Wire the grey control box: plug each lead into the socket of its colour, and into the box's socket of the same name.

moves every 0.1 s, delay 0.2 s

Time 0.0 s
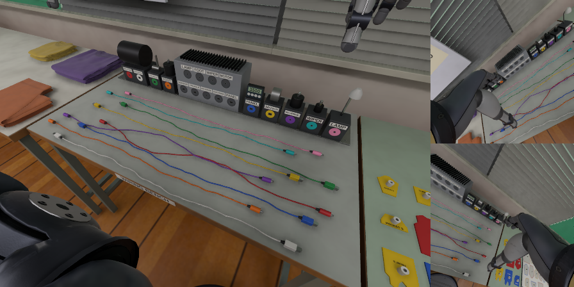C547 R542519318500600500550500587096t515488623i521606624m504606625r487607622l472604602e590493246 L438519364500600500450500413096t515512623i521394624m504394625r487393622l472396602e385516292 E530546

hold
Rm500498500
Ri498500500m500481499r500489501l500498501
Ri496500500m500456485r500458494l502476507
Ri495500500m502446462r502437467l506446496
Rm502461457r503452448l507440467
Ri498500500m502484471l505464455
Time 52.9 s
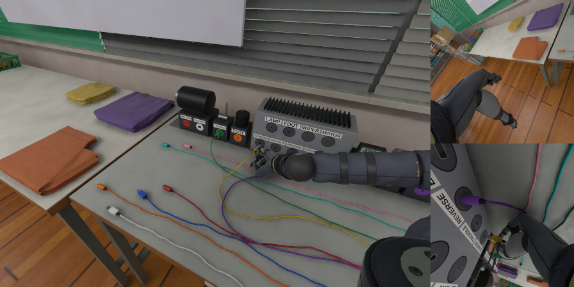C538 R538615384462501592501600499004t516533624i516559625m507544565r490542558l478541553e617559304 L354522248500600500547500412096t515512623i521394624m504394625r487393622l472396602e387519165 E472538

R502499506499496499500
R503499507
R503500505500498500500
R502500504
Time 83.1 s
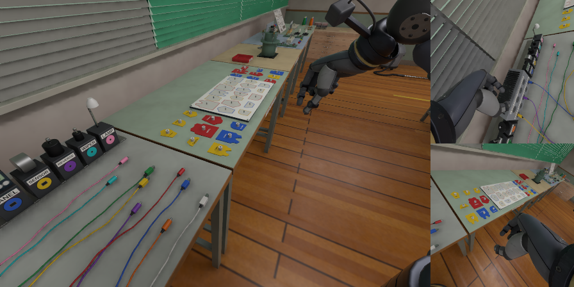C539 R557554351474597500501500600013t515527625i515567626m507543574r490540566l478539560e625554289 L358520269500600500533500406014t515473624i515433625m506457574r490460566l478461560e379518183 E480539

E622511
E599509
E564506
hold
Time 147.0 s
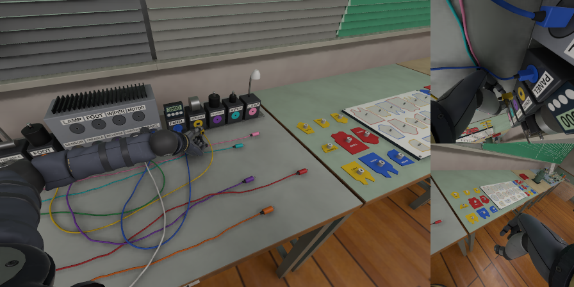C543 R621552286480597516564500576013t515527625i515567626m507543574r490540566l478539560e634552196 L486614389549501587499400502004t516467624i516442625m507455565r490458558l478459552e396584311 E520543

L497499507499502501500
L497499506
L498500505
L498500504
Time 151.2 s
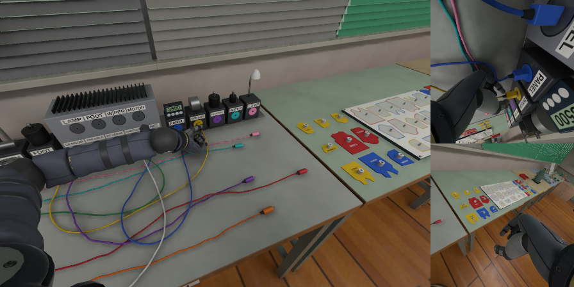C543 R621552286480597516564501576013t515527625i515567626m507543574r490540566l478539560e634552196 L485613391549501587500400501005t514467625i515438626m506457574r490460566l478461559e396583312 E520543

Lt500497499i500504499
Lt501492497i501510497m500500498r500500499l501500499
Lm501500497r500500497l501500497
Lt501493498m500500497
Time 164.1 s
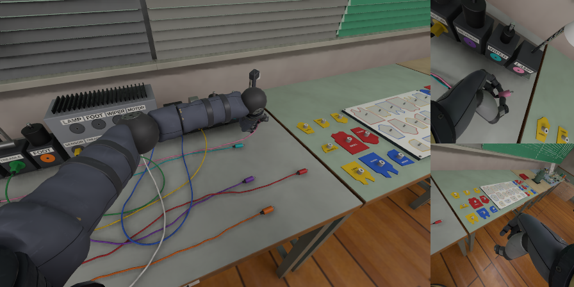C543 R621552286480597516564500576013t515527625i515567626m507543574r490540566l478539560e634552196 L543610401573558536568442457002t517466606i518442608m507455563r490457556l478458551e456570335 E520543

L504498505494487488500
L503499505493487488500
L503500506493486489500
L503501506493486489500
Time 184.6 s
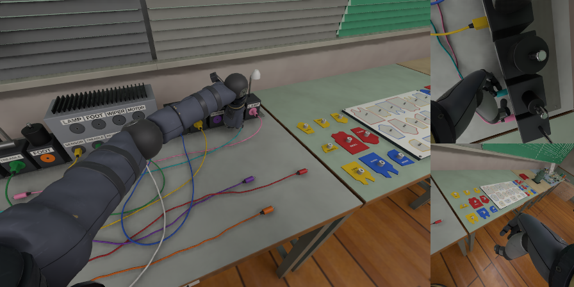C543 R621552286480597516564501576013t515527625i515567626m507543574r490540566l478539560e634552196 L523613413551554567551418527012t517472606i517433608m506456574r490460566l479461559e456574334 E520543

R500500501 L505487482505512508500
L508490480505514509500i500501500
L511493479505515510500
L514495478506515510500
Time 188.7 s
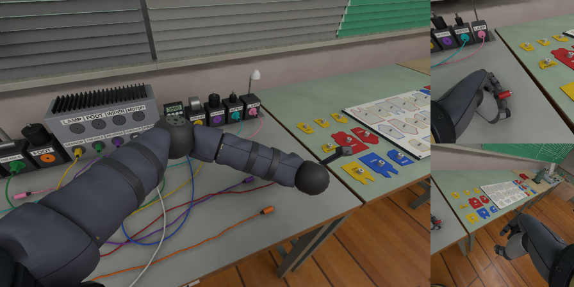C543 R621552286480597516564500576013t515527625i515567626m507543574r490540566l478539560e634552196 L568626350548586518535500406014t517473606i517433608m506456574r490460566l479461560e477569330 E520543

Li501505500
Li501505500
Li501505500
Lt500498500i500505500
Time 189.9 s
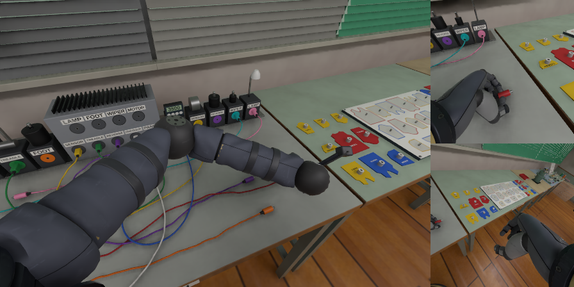C543 R621552286480597516564500576013t515527625i515567626m507543574r490540566l478539560e634552196 L569626350548586518535500406002t518466605i519443607m506456570r490460562l479461556e477569330 E520543

Lm500500497l500500498
Lm500500497r499500497l500500498
hold
L497497501500499499500m500500497r500499498l500499498
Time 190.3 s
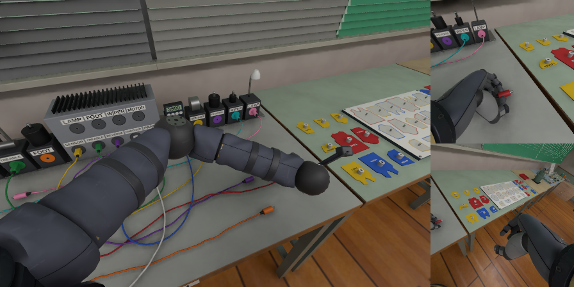C543 R621552286480597516564500576013t515527625i515567626m507543574r490540566l478539560e634552196 L569626350548586518535500406002t518466605i520442608m506456566r490460559l479460553e477569330 E520543

L494492502499496498500
L487488504497492495500
L480487506496489492500m500499499r499499499l500499499
L472486508495487490500
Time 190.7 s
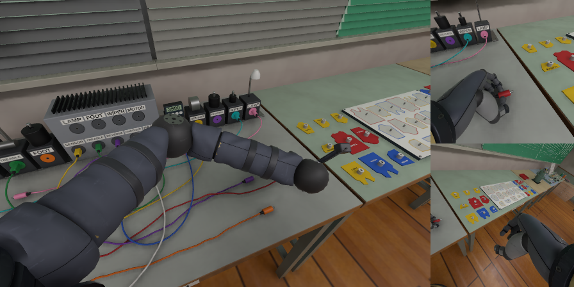C543 R621552286480597516564501576013t515527625i515567626m507543574r490540566l478539560e634552196 L566623351550584520541497409002t518466606i520442608m506456563r490459557l479459551e474568331 E520543

L466486509495486490500
L460487510495485490500i500510494r500498499
L456487510495485490500t501490496i501511494
L452487510495486490500t501488494i502513492
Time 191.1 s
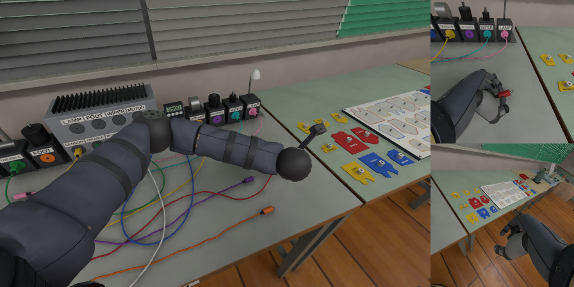C543 R621552286480597516564501576013t515527625i515567626m507543574r490540566l478539560e634552196 L552617355558578525557483420003t518466606i519442608m506455562r490458556l478458551e461568334 E520543

L451487509495487491500t502486493i503515491
L450488508496487491500t502484491i501517489
L450489507496487491500t503482489i504518487
L450489506496488492500t503483490i504517489
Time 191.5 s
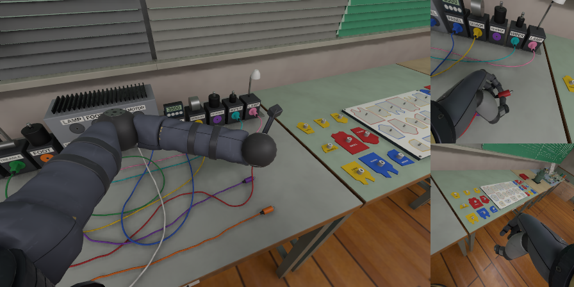C543 R621552286480597516564501576013t515527625i515567626m507543574r490540566l478539560e634552196 L534612359562572531568471433002t518466606i518442607m506455562r490457556l478458551e446568335 E520543

L450489505495488492500t502486493i503515491
L450489504496488492500t501491496i502511494
L450490503496488492500t500492496i502510495
L450490503496488491500
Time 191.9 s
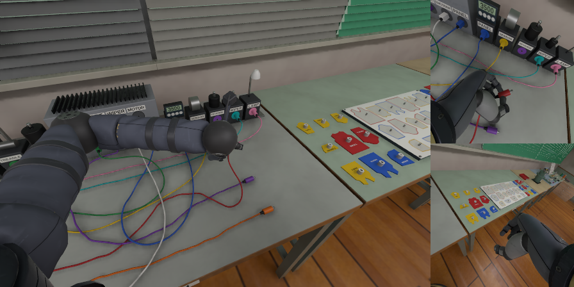C543 R621552286480597516564501576013t515527625i515567626m507543574r490540566l478539560e634552196 L512607362564566539574457449002t519466605i518442607m506455562r490457556l478458551e424568332 E520543

L450490502495488491500
L449490501495487491500
L449491501495487491500
L450491501495487491500
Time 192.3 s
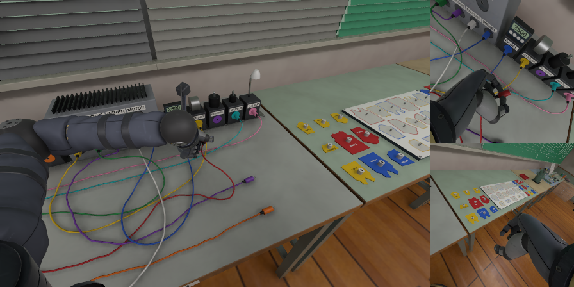C543 R621552286480597516564501576013t515527625i515567626m507543574r490540566l478539560e634552196 L490602363565560547576445466002t518466606i518442608m506455562r490457556l478458551e404566323 E520543

L451491501495486491500
L453491501495485490500
L456493502495486490500
L460494504495486491500
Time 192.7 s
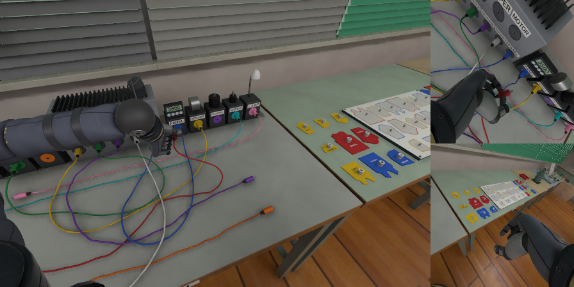C543 R621552286480597516564501576013t515527625i515567626m507543574r490540566l478539560e634552196 L468598364562555556572432486002t518466606i518442608m506455562r490457556l478458551e386562308 E520543

L464494506495486491500
L469495510495486490500
L473496513495486490500
L479498515496488492500
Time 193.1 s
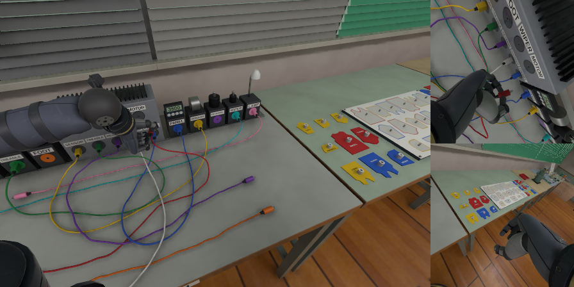C543 R621552286480597516564501576013t515527625i515567626m507543574r490540566l478539560e634552196 L451595366557550565562422506002t518466606i518442608m506455562r490457556l478458551e376557294 E520543

L485499517498492495500
L491500515499496498500
L496500509
L499500504
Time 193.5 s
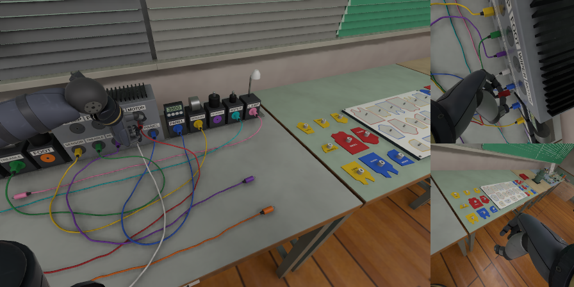C543 R621552286480597516564500576013t515527625i515567626m507543574r490540566l478539560e634552196 L443594373552548571552417518002t518466606i518442608m506455562r490457556l478458551e374556291 E520543

L499499502
hold
hold
L500500500
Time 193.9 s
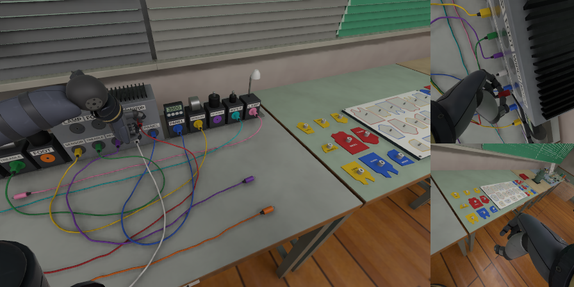C543 R621552286480597516564500576013t515527625i515567626m507543574r490540566l478539560e634552196 L442594375552548571552417519002t518466606i518442608m506455562r490457556l478458551e375557292 E520543

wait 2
L499500503498501498500t500493497i502510494
L498499505496503497500t500495498i502509495
L498499506i501508495
L499499505t500496498i501507496
L499500504
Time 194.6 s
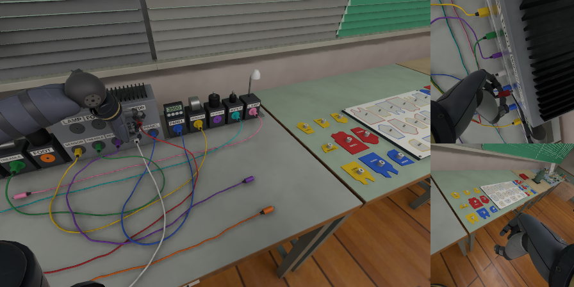C543 R621552286480597516564500576013t515527625i515567626m507543574r490540566l478539560e634552196 L442594376554549568550416520003t518466606i519442608m506455562r490457556l478458551e375557292 E520543

L499500503t500497498i501506496
L498500503
L498500504
Li501506497
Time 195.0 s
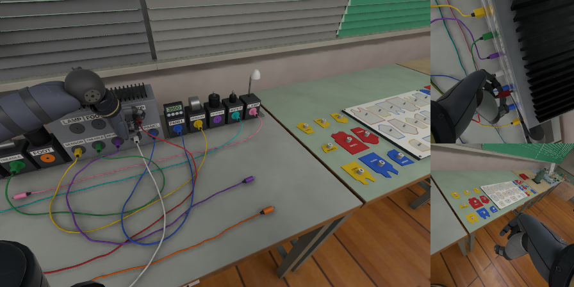C543 R621552286480597516564500576013t515527625i515567626m507543574r490540566l478539560e634552196 L441594378555549568550416520003t518466606i518442608m506455562r490457556l478458551e375557293 E520543

Li502507496
L499500502t501495498i502508496
Lt501494498i501509495
Lt501493497i501510495
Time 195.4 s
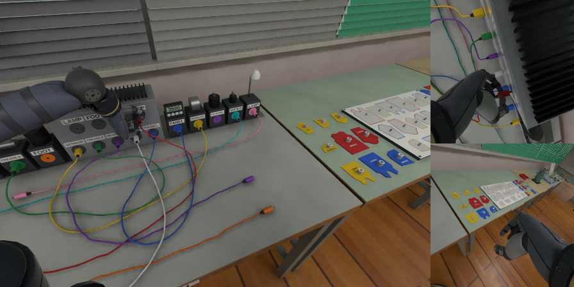C542 R621552286480597516564500576013t515527625i515567626m507543574r490540566l478539560e634552196 L441594379555549568550416520003t517466606i518442608m506455562r490457556l478458551e375557294 E520543

Lt502492496i502511494
hold
hold
L499500504499500499500t502485492i503517489m500500501r500501501l500500501
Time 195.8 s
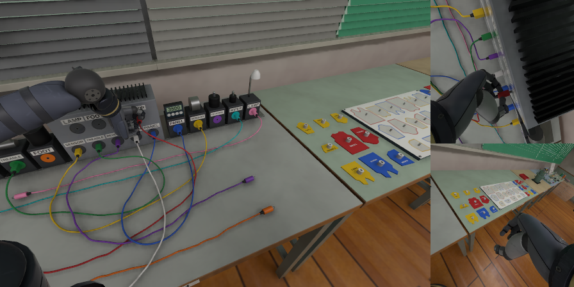C543 R621552286480597516564500576013t515527625i515567626m507543574r490540566l478539560e634552196 L441594379555549568550416520003t517466606i518442607m506455562r490457556l478458551e375557294 E520543

L498499507499499499500t504477486i506523483
L497499509499499499500t504476485i505524482
L497498509499499500500t504476485i505525481
L496498510499498500500r500499499
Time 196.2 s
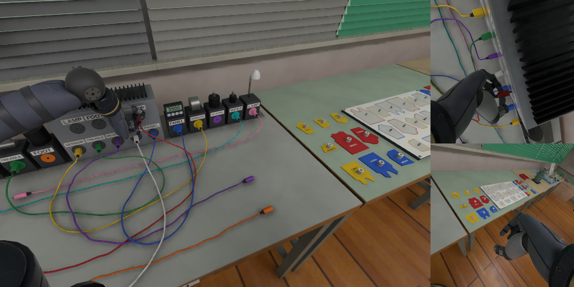C542 R621552286480597516564500576013t515527625i515567626m507543574r490540566l478539560e634552196 L441594380555550567549416522002t517465605i519442607m506455563r490458557l478458551e376557295 E520543

L495498512499498499500m500500499
L495498513499499499500
L495498512t506476484i506525482
L495498512500499500500
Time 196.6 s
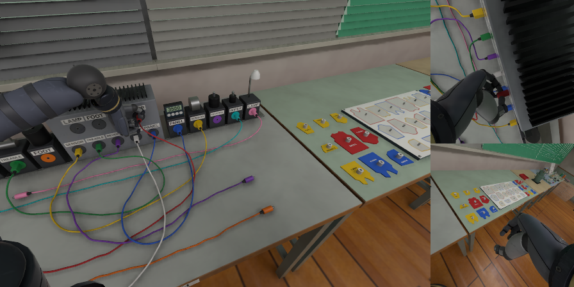C542 R621552287480597516564500576013t515527625i515567626m507543574r490540566l478539560e634552197 L440594381554551567548416525001t515464605i519442607m506455563r490457556l478458551e377558296 E520543

hold
hold
hold
L498499506t505482490i504520488
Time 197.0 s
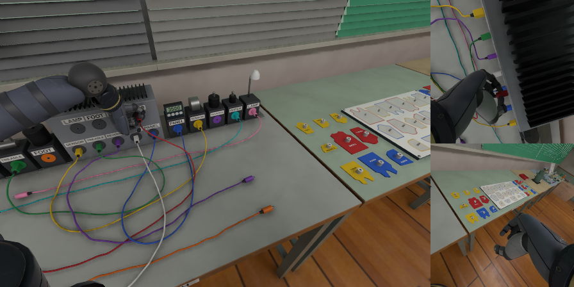C542 R621552287480597517564500576013t515527625i515567626m507543574r490540566l478539560e634552197 L440594382554552566548416527001t514464604i518441607m506455562r490457556l478458551e377558298 E520543

L500500503t502494497i502508497
L500500502t500501500i500500501
Lt499502500i499499500
L500500503t499503500i499498499
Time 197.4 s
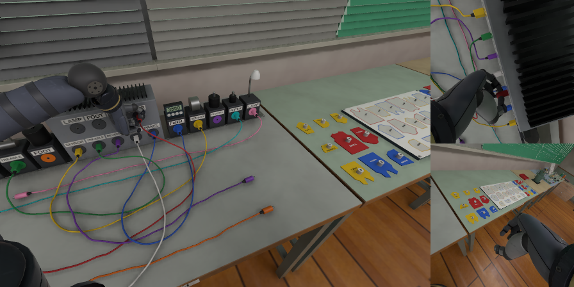C542 R621552287480597516564500576013t515527625i515567626m507543574r490540566l478539560e634552197 L440594381553552567548416526001t514464604i519441608m506455562r490457556l478458551e377558297 E520543

R500500500 L501500503t500504500i500498499
R500500500
Lt500501500i500499500
L500499499
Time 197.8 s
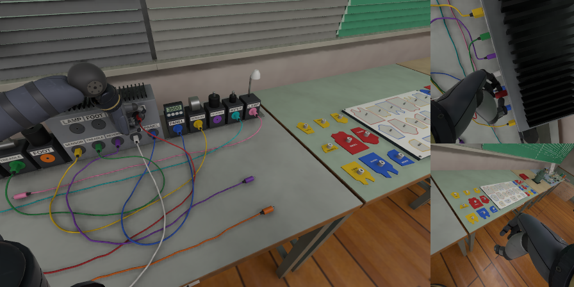C543 R621552286480597516565501576013t515527625i515567626m507543574r490540566l478539560e634552196 L440594382553552567548416526006t514468605i518438607m506455562r490457556l478458551e377558296 E520543

hold
hold
L500499499
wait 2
L500500500
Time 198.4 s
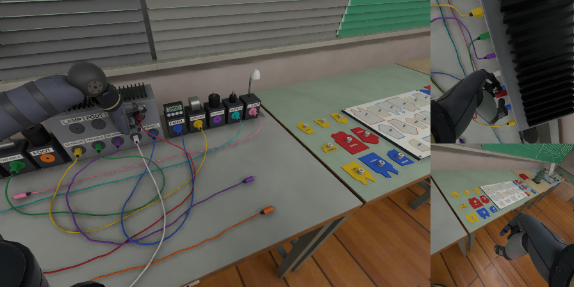C543 R621552286480597516564500576013t515527625i515567626m507543574r490540566l478539560e634552196 L440593382554551567548416526008t514469605i518437608m506455562r490457556l478458551e377558296 E520543

hold
L498498497t502503501i500498500m500501505r500502503l501502502
L494493491i499497500m500502507r500501503l500501502
L494487486501502501500t502504501i499497500m500502508r500502506l501502505
L500484484503506504500t502502501m500500506r500501504l500500504
L508484484504510507500m500499504l500500502
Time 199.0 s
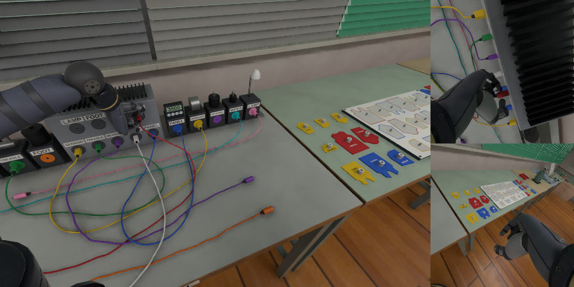C543 R621552286480597516564501576013t515527625i515567626m507543574r490540566l478539560e634552196 L439592380554551567548416526011t515471605i518435608m506456567r490458558l478460553e376557295 E520543

L515485486504513509500m500499503r500500502l500500502
L520487486505514510500r500500502
L525490486506515511500r500500502
L529493485506515511500r500500502l501500501
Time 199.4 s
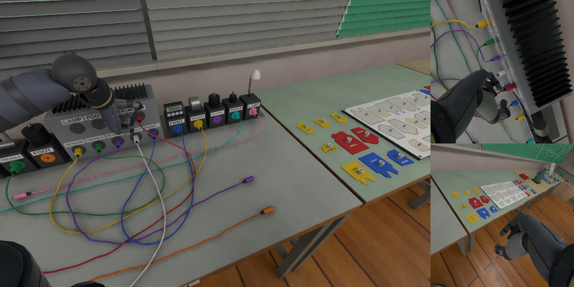C543 R621552286480597516564500576013t515527625i515567626m507543574r490540566l478539560e634552196 L442585373557553562558420515013t517473606i517433608m506456573r490459563l478460557e375556293 E520543

L533495485505515510500l501500501e510500518
L537497484505515510500r500501501e513499522
L539500484506515510500l500500501
L541504484506514510500
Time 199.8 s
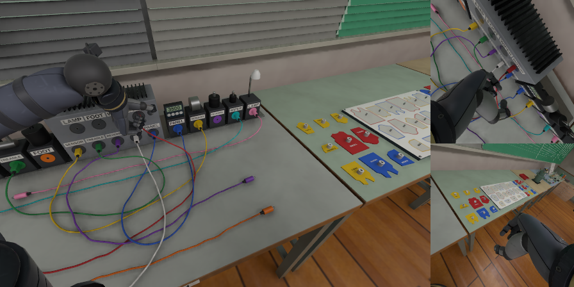C543 R621552286480597516564500576013t515527625i515567626m507543574r490540566l478539560e634552196 L454582366562558554571430493014t517473606i517433608m506456574r490459565l479460559e378557298 E520543

L543507485505514510500
L544510485505515510500
L545513485506515510500
L545516485506514510500
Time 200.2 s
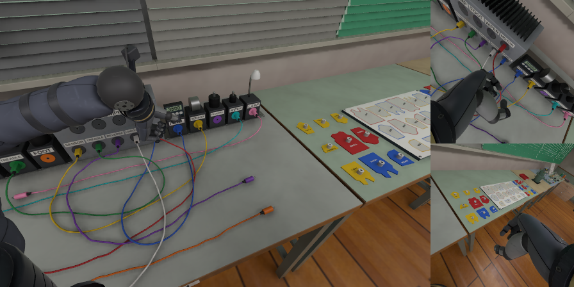C543 R621552286480597516565500576013t515527625i515567626m507543574r490540566l478539560e634552196 L474584358563564544577445469014t517473606i517433608m506456574r490460566l479461559e391559314 E520543

L544518485505514511500
L543520486505515511500e541507525
L542522487506515510500e542507521
L541524488506515510500e542508518
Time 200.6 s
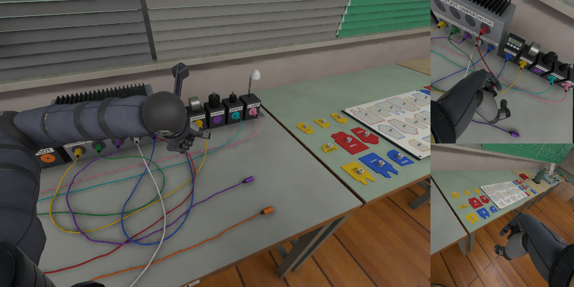C543 R621552286480597516565500576013t515527625i515567626m507543574r490540566l478539560e634552196 L491591352562570537576459451014t517473606i517433608m506456574r490460566l479460560e404562324 E520543

L538525489505514510500e539508515
L535525490505514510500
L532525491506515510500
L528523492506515510500e528495508
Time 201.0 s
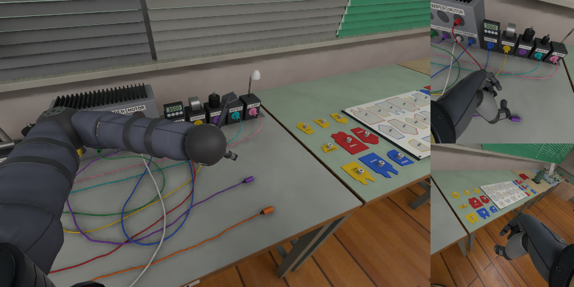C543 R621552286480597516565500576013t515527625i515567626m507543574r490540566l478539560e634552196 L509601347557576530568475431014t517473606i517433608m506456574r490460566l479460560e422565332 E520543

L523522493505515510500e525490506
L518519495505514510500
L513517496505513509500
L508513498504509506500
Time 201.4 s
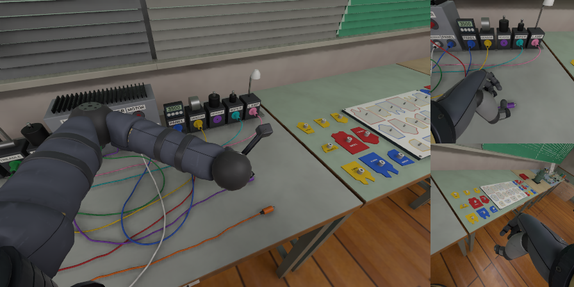C543 R621552286480597516564500576013t515527625i515567626m507543574r490540566l478539560e634552196 L521611343551582524554491416014t517473606i517433608m506456574r490460566l479460560e435564335 E520543

L503508499
L500504500
L500502500
hold
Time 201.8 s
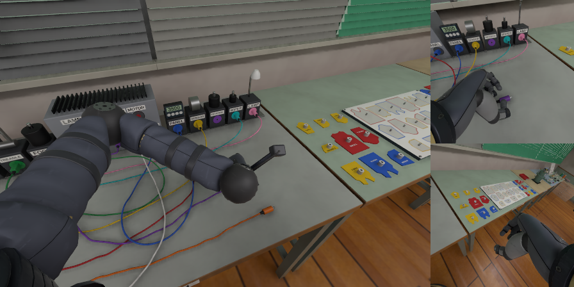C543 R621552286480597516564500576013t515527625i515567626m507543574r490540566l478539560e634552196 L525618342546586523543501410014t517473606i517433608m506456574r490460566l479460560e440565336 E520543

hold
hold
hold
L499506500500501500500
L499513500
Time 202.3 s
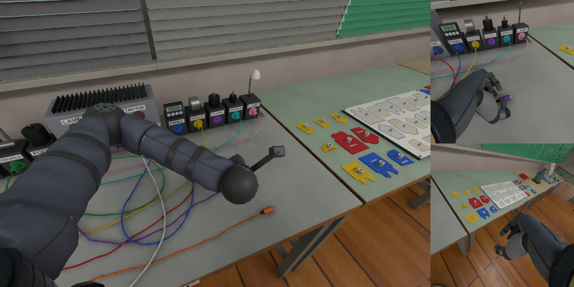C543 R621552286480597516564501576013t515527625i515567626m507543574r490540566l478539560e634552196 L525618342546586522543500410014t517473606i517433608m506456574r490460566l479460560e440565336 E520543

L499515500
L500513500
L500510500
L500507500
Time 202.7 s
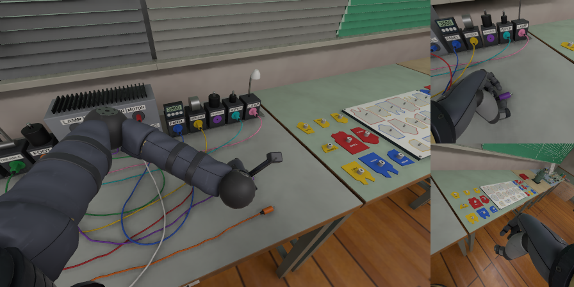C543 R621552286480597516564501576013t515527625i515567626m507543574r490540566l478539560e634552196 L525623342547586522542501409014t517473606i517433608m506456574r490460566l479460560e440567335 E520543

L500504500
hold
hold
Lt500496500i500504500
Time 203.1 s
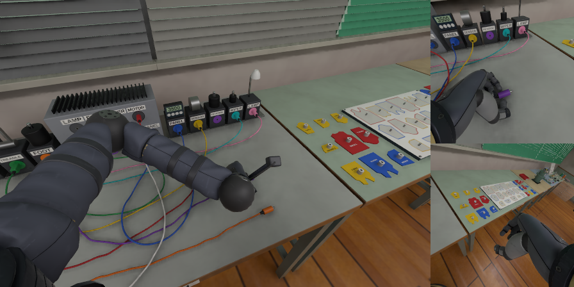C543 R621552286480597516564500576013t515527625i515567626m507543574r490540566l478539560e634552196 L525626342547586522542500409013t517473606i517433608m506456574r490460566l479460560e440569335 E520543

Lt500495500i500505500
Li500505500
Li501505500
Li501505500
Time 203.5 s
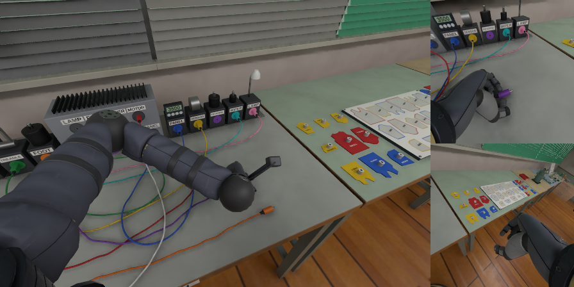C543 R621552286480597516564500576013t515527625i515567626m507543574r490540566l478539560e634552196 L525626342547586522542500409008t518469606i518437608m506456574r490460566l479460560e440569335 E520543

Lt500498500i501505500
Lt500502500i500501499
Lt501493496i501508495m500500498r500499499l500500499
Lt502484491i503515490m500500497r500500497l500500497
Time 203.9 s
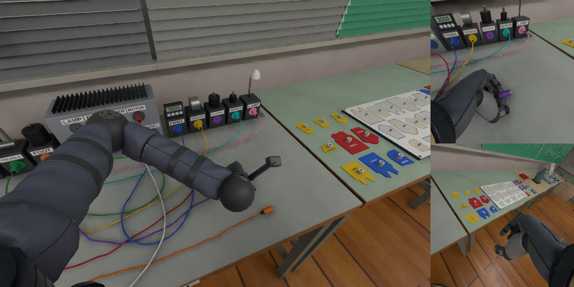C543 R621552286480597516564500576013t515527625i515567626m507543574r490540566l478539560e634552196 L525626342547586522542500409004t518468606i519441608m506456574r490460566l479460560e440569335 E520543

Lt502479488i504519487m500500497l501500497
Lt501484492i503515491m500500497r500500497
Lt501488495i502513494m500500497r500500497l501499498
Lt501492497i501509496m500500497r500500497l500500498
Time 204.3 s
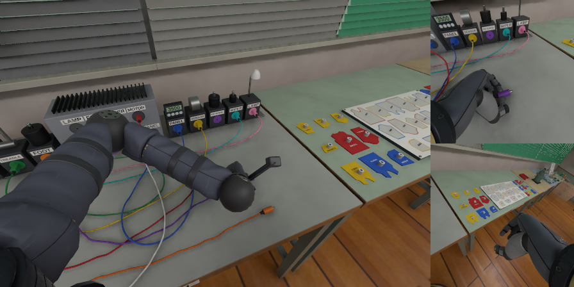C543 R621552286480597516564501576013t515527625i515567626m507543574r490540566l478539560e634552196 L525626342547586522542500409002t518466605i519442607m506456571r490460563l479460557e440569335 E520543

Li499510495m500500497r500500497l500500498
Lt502491495m500500497r500500497l500500498
hold
Lm500500497r500499498l500499498
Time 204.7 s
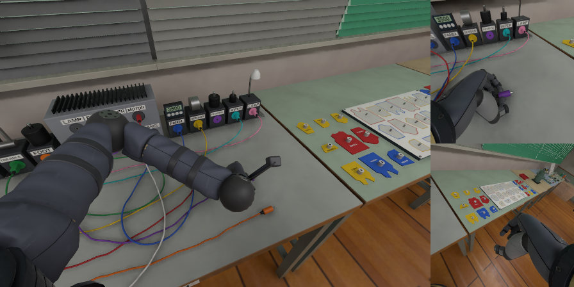C543 R621552286480597516564500576013t515527625i515567626m507543574r490540566l478539560e634552196 L525626342547586522542500409002t518466606i518442608m506456566r490460559l479460554e440569335 E520543

L499497502499498499500
L498492505498495497500
L496488509496491495500m500499499r499499499l500499499
L495487513494487493500
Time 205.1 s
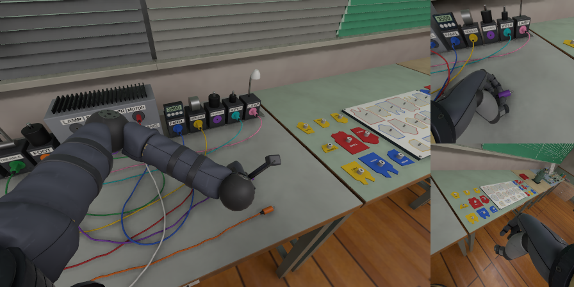C543 R621552286480597516564500576013t515527625i515567626m507543574r490540566l478539560e634552196 L524625342547585522544499410002t518466606i518442608m506456564r491459557l478459552e440569335 E520543

L494488518493485491500
L492489521493485491500r500498499
L491490523493485491500
L491490525493485491500
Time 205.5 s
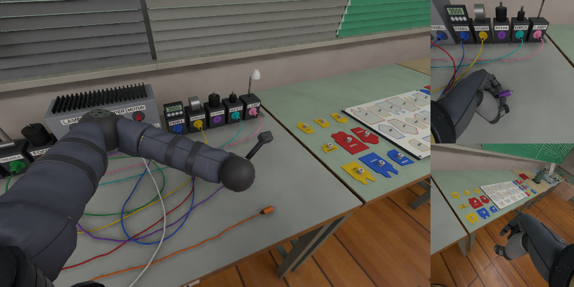C543 R621552286480597516564500576013t515527625i515567626m507543574r490540566l478539560e634552196 L522619350553581525561484423003t518466606i518442608m506455563r490458556l478458551e435568334 E520543

L491490526493485491500
L491490527493484491500
L492491527493484491500
L492492526493485491500
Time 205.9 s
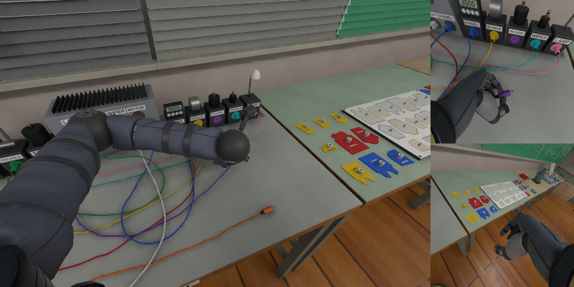C543 R621552286480597516564500576013t515527625i515567626m507543574r490540566l478539560e634552196 L518614362557577529574467441003t518466606i518442608m506455563r490457556l478458551e431568334 E520543

L492493525494485491500
L492493524494485491500
L493494522493485491500
L494495521493485491500
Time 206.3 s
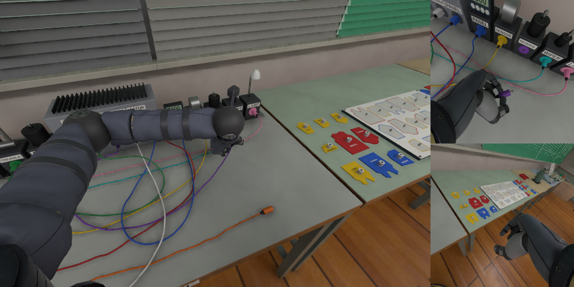C543 R621552286480597516564500576013t515527625i515567626m507543574r490540566l478539560e634552196 L515612372560573534579453461003t518466606i518442608m506455563r490457556l478458551e430568333 E520543

L495496519493484491500
L496497517493484491500
L497499514493485491500
L497500513494485491500
